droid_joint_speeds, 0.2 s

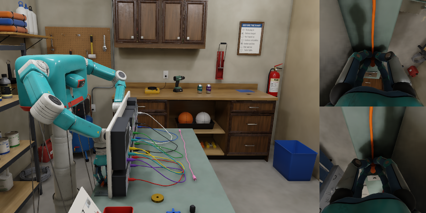R joints 46 58 -85 96 52 -65 103, 384 -375 15, 7 -21 -97, 74 -64 19, 13, tips 0 -10 124, 10 0 124, 0 17 123, -15 0 124. L joints 57 48 -103 107 51 -67 139, 319 272 14, 3 20 -98, -60 -78 -17, 11, tips 0 10 123, 10 0 123, 0 -15 123, -15 0 123. Torso joints 646. Base. Camera 707 -1361 626, -6 97 -24, 100 6 2

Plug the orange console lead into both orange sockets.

[0.00, 0.00, 0.00, 0.00, 0.00, 0.00, 0.00, 1.00, 0.000, 0.018, -0.022, -0.059, 0.000, -0.029, 0.000, -0.068, -0.026, 0.057, 0.000, -0.026, 0.00, 0.00, 0.00, 0.00, 0.00, 0.00, 0.00, 1.00, 0.000, -0.031, -0.020, -0.037, 0.000, -0.035, 0.000, 0.040, -0.032, 0.034, 0.000, -0.032, 0.000, 0.000, 0.000, 0.00]
